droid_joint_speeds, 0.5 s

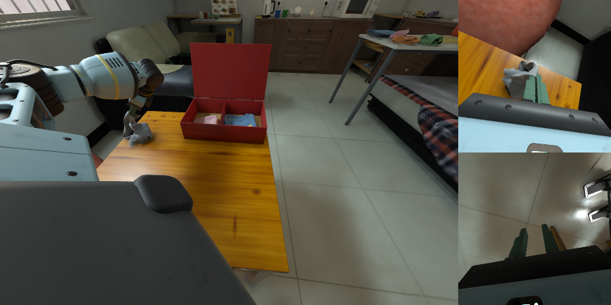R joints 88 63 -70 126 62 -80 -14, 427 -269 486, 2 7 -100, -96 27 0, 30. L joints 92 95 -58 81 60 -104 -48, 317 781 674, -48 46 -75, 58 81 12, 2. Torso joints 131. Base. Head 50 45. Camera 259 62 1016, 45 54 -71, 77 -64 0

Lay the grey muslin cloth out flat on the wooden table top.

[0.00, 0.00, 0.00, 0.00, 0.00, 0.00, 0.00, 0.73, 0.38, 0.29, -0.02, 0.29, 0.31, 0.03, 0.07, 0.99, 0.000, 0.000, 0.000, 0.000, 0.00, 0.00]
